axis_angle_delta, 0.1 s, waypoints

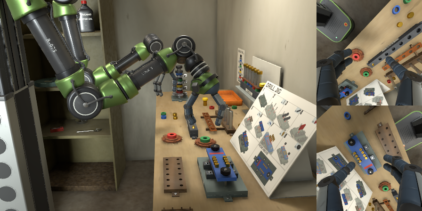R 575 -162 211, -2 -13 -99, -89 45 -4, 66, tips 0 -42 145, 12 41 146, -12 41 147. L 482 297 201, 0 0 -100, 77 64 0, 78, tips 0 48 146, 12 -47 147, -12 -47 147. Base. Camera 410 -1038 531, 2 96 -29, 100 -3 -4

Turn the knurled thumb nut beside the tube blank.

right position: 1.4 -2.6 -1.1; rotation: 0.07 -0.03 -1.00 18.1; gripper: 4.6; thumb: 0.0 1.1 0.0; index: 0.0 -1.1 0.0; middle: 0.0 -1.1 0.0
left position: 0.0 0.0 0.0; thumb: 0.0 -0.1 0.0; middle: 0.0 0.0 0.0
base: -0.1 0.0 0.0
